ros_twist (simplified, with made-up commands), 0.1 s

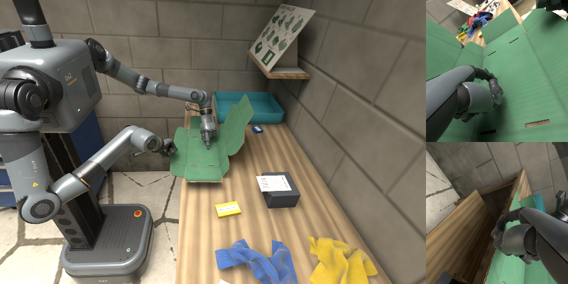R 422 -11 20, 47 -2 -88, 2 100 -1, 0, tips 35 78 94, 29 109 121, 6 40 65, -13 38 59. L 580 154 7, 0 -6 -100, -30 95 -5, 0, tips 36 -77 94, 30 -111 120, 6 -40 65, -13 -38 59. Base. Camera 532 -743 662, 7 80 -59, 100 -6 5

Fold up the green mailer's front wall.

right_twist: {linear: {x: 0.048, y: -0.002, z: 0.093}, angular: {x: 0.01, y: 0.28, z: -0.11}}
right_gripper: {position: 0.000}
right_thumb: {thumb_x: 0.000, thumb_y: 0.000, thumb_z: 0.000}
right_index: {index_x: 0.000, index_y: 0.000, index_z: 0.000}
right_middle: {middle_x: 0.000, middle_y: 0.000, middle_z: 0.000}
right_ring: {ring_x: 0.000, ring_y: 0.000, ring_z: 0.000}
left_twist: {linear: {x: 0.000, y: 0.000, z: 0.000}, angular: {x: 0.00, y: 0.00, z: 0.00}}
left_gripper: {position: 0.000}
left_thumb: {thumb_x: 0.000, thumb_y: 0.000, thumb_z: 0.000}
left_index: {index_x: 0.000, index_y: 0.014, index_z: 0.010}
left_middle: {middle_x: 0.000, middle_y: 0.000, middle_z: 0.000}
left_ring: {ring_x: 0.000, ring_y: 0.000, ring_z: 0.000}
cmd_vel: {linear: {x: 0.000, y: 0.000}, angular: {z: 0.00}}
